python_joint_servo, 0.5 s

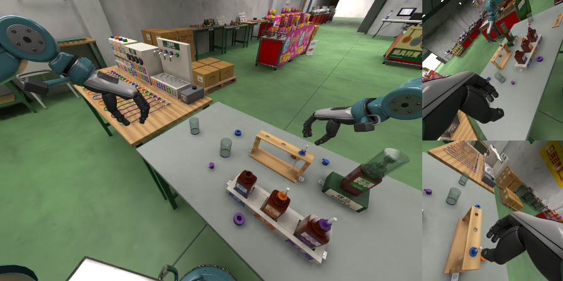R joints 110 57 -100 99 88 -52 14, 569 -250 1012, 0 0 -100, 87 50 0, 25, tips 15 27 124, 24 67 125, 6 67 125. L joints 109 78 -81 111 112 -73 -21, 440 310 1093, -1 0 -100, -57 82 0, 26, tips 15 -26 125, 23 -67 125, 6 -67 125. Torso joints 282. Base. Head 12 45. Camera 158 17 1340, 70 15 -70, 21 -98 0
right.servo_j([1.918, 0.992, -1.754, 1.725, 1.527, -0.908, 0.252])
right.gripper.move(0.025)
right.move_thumb(0.015, 0.027, 0.124)
right.move_index(0.024, 0.067, 0.125)
right.move_middle(0.006, 0.067, 0.125)
left.servo_j([1.906, 1.365, -1.420, 1.935, 1.962, -1.267, -0.364])
left.gripper.move(0.026)
left.move_thumb(0.015, -0.026, 0.125)
left.move_index(0.023, -0.067, 0.125)
left.move_middle(0.006, -0.067, 0.125)
torso.move(0.282)
base.move(0.000, 0.000, 0.000)
head.move(0.210, 0.778)

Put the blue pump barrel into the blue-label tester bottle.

right.servo_j([1.815, 0.990, -1.777, 1.725, 1.436, -0.811, 0.282])
right.move_index(0.024, 0.066, 0.125)
right.move_middle(0.007, 0.068, 0.126)
